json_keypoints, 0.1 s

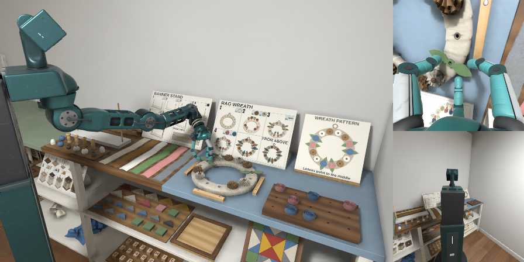R 670 -54 907, 0 -29 -96, -2 96 -29, 52, tips 0 -47 153, 25 15 153, -24 14 153. Base. Camera -13 -1043 1535, 50 78 -38, 84 -54 0
{"arm": {"points": [669.4, -19.5, 1021.9, 670.3, -88.5, 917.3, 668.8, -19.2, 896.6], "thumb": [0.0, -46.7, 152.9], "index": [25.5, 14.7, 152.7], "middle": [-23.6, 13.6, 152.6]}, "base": [0.0, 0.0, 0.000]}

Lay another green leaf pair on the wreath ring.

{"arm": {"points": [669.2, -19.5, 1037.8, 670.8, -88.6, 933.2, 668.6, -19.0, 912.4], "thumb": [0.0, -46.8, 152.9], "index": [25.6, 14.8, 152.6], "middle": [-23.6, 13.5, 153.3]}, "base": [0.1, 0.0, 0.000]}
